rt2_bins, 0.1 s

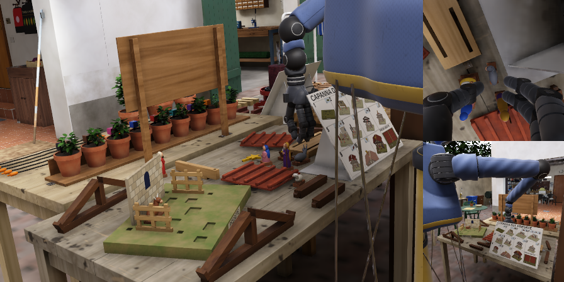R 644 -64 105, -3 1 -100, -100 2 3, 34, tips 0 -29 177, 15 28 178, -15 27 178. Base. Camera -736 811 554, 90 -36 -26, -39 -92 -9

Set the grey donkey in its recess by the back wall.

0 128 128 122 128 127 127 197 128 128 128 128 128 128 128 128 128 128 128 128
